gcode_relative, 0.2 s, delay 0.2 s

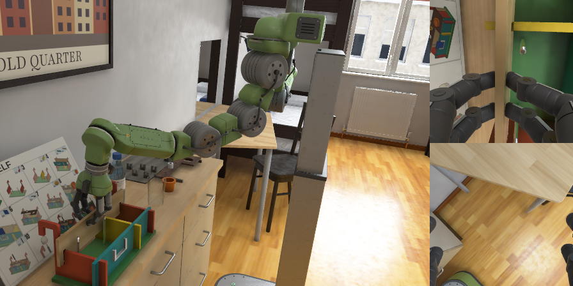R 161 -721 225, 34 -28 -90, -71 -71 -5, 126, tips 18 -74 147, 18 74 147, -18 74 147, -18 -74 147. L 462 586 122, 16 0 -99, -99 0 -16, 2, tips 19 9 145, 18 -9 145, -18 -9 145, -18 9 146. Base. Camera -92 1393 686, 24 -92 -32, -96 -28 9

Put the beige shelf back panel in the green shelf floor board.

T2 G91 G1 X-0.1 Y-0.4 Z-4.4 A0.1 B-0.4 C0.0 S0.0
